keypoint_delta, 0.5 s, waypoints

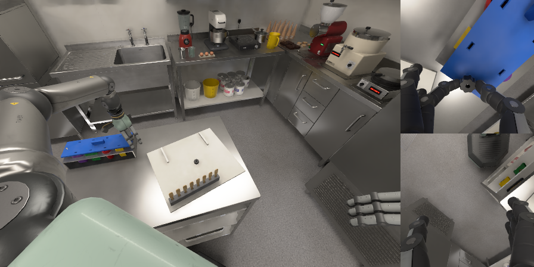R 414 385 82, 0 100 0, -90 0 43, 126, tips 0 -75 145, 23 74 147, 0 74 147, -23 74 147. L -387 643 570, 0 100 -1, -73 1 68, 22, tips 0 21 145, 23 -79 145, 0 -18 146, -23 -78 145. Base. Head 25 47. Camera 752, 0 74 68, 100 0 0

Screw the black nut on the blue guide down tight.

R500500500501500500501500500 L499500499539501498463501503t500485495m500521491r500500500 B500500500 E499500
